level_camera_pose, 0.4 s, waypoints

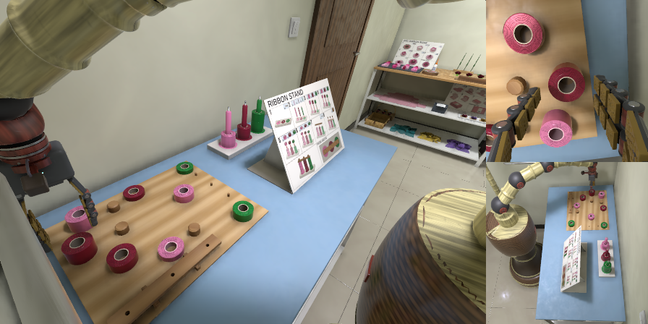R -335 388 316, 0 100 0, -74 0 -68, 70. Base. Camera 1262, 3 55 83, 100 -5 0
R416597329500600500426500432070 B500500500

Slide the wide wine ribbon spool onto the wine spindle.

R416608329500600500425500433070
